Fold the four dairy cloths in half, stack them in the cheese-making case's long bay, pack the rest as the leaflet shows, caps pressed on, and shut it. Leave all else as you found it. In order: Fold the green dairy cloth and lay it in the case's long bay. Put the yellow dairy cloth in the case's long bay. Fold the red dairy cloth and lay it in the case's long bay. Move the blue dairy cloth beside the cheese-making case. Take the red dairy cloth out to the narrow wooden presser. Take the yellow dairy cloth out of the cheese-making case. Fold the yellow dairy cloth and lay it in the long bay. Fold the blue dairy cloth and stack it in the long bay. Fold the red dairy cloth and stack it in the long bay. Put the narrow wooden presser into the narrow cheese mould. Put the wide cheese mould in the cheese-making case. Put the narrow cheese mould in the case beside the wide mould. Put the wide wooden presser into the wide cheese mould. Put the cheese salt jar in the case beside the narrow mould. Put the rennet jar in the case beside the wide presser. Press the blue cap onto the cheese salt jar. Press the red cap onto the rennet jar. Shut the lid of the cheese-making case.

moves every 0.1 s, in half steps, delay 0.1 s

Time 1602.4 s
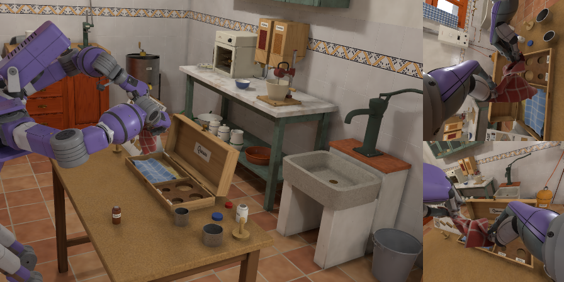C520 R454634641459571558581500559000t515537623i521547625m503545625r487547621e407620544 L440619661509582557401500516000t513457624i522449626m508449627r487453622e364588696

hold
hold
hold
hold
Rt504526489i498484492m502494496r500502500
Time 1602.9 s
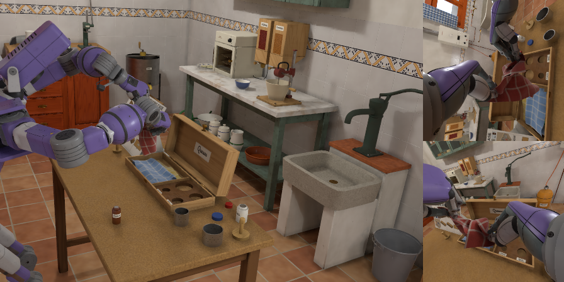C520 R454634641458570558581500559000t515537623i521547625m503545625r487547621e407620544 L440619661509582557401500516000t513457624i522449626m508449627r487453622e364588695

Rt502511496i500498498m501505499r500508501
Rt501493500i500518502m500520502r499518501
Rt500485501i500522500m501524501r500521501
Rt500481502i499522500r501514500
Rt500489501i500512499m501510499r501509499
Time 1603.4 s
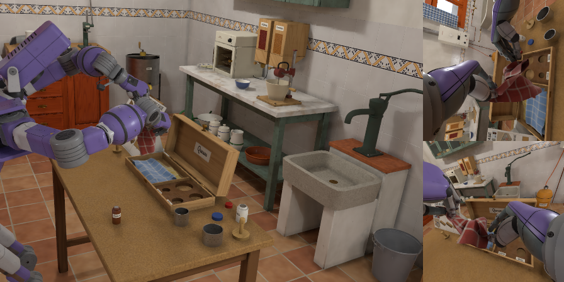C520 R454634641458570558581500558013t515533623i521561626m503561626r487562622e407620544 L440618662509582557401500515000t513457624i522450626m508449627r487453622e363588696

Ri500504500r500505499
hold
hold
Ri500499500
hold
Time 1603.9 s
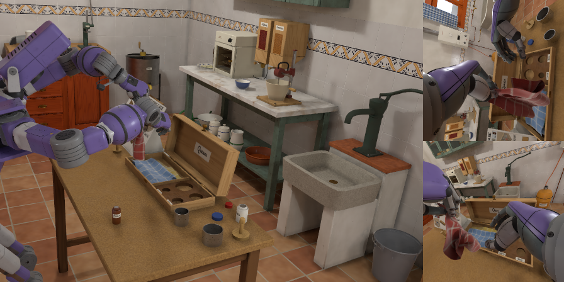C520 R454634641458571557581500559035t515522624i521572625m504571625r487572621e407620544 L440618662509582557401500516000t513457624i522450626m508449627r487453622e363588696

hold
hold
hold
hold
hold
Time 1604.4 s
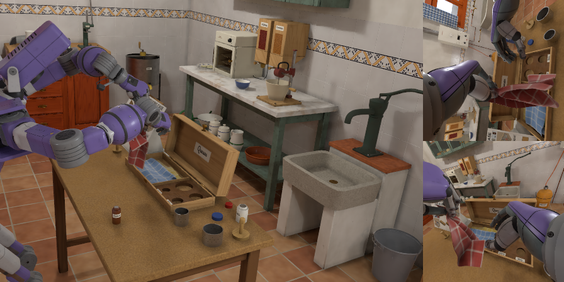C520 R454634641458571557581500559035t515522624i521571625m504571625r487572621e407620544 L440618662509582557401500516000t513457624i522450626m508449627r487453622e364588696

hold
hold
hold
R500502492 L499500502500502500500
R499504482 L496500507500506500500
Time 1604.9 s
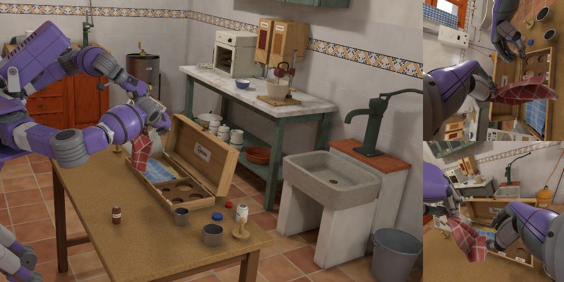C520 R454634641458571557581500559035t515522624i521571625m504571625r487572621e407620544 L440618662509582557401500516000t513457624i522450626m508449627r487453622e364588696

R500504473 L493500511500510500500
R500506471 L491500513500510500500
R498508473502500501500 L492500515500512500500
R496510480505500503500 L494500516500514500500
R495512491506498505500 L494500514500516500500
